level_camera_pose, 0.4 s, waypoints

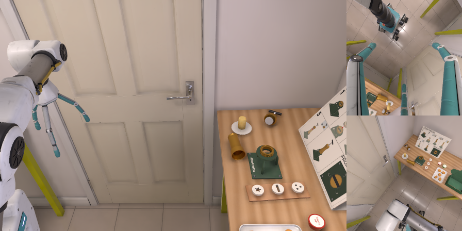R -423 647 700, 0 100 0, -17 0 99, 175, tips 0 -96 200, 83 48 200, -83 48 200. Base. Camera 985, -5 65 76, 100 7 0
R394662425500600500483500599175t500500500i500500500m500500500 B500500500

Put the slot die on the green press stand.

B576516536
